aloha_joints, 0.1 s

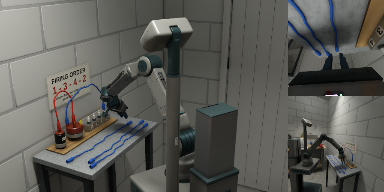R joints -5 33 14 99 -58 57 -62, 628 11 77, 28 -55 -78, 91 42 3, 22. Torso joints 453. Base. Camera -1043 820 850, 82 -47 -33, -50 -87 -2
[-0.080, 0.573, 0.242, 1.729, -1.005, 0.993, -1.078, 0.20, 0.453, 0.000, 0.000, 0.000]

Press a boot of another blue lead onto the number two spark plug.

[-0.080, 0.577, 0.232, 1.737, -1.034, 0.992, -1.105, 0.20, 0.453, 0.000, 0.000, 0.000]
